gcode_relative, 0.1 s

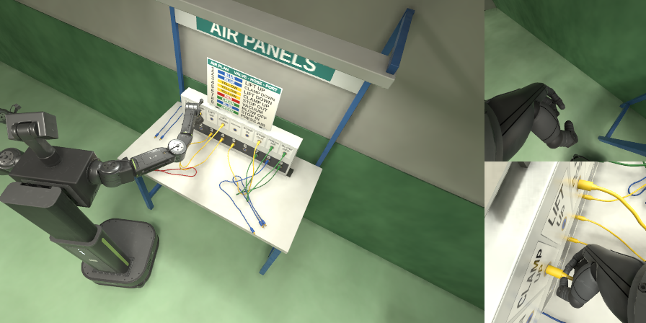R 667 -459 1007, 71 39 -58, -26 -62 -74, 0, tips 14 31 90, 16 46 90, 6 37 53, -8 35 47, -18 34 43. L 390 376 1046, 10 -62 -78, -65 -64 42, 14, tips 14 -21 90, 14 -58 91, 5 -37 62, -8 -34 56, -18 -33 50. Base. Camera -502 -733 2212, 58 -3 -81, 9 -99 10

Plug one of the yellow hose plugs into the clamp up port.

T1 G91 G1 X-0.6 Y-1.7 Z1.1 A0.0 B0.0 C0.0 S1.3
T1 M100 (thumb) -1.0 -11.0 3.0
T1 M100 (index) -2.0 12.1 3.1
T1 M100 (middle) 0.0 1.0 1.2
T1 M100 (ring) 0.0 -0.8 4.0
T1 M100 (little) -0.1 -0.7 0.9
T2 G91 G1 X1.3 Y-0.5 Z-0.3 A0.0 B0.0 C0.0 S14.0
M100 (base) 0.3 -0.1 0.0
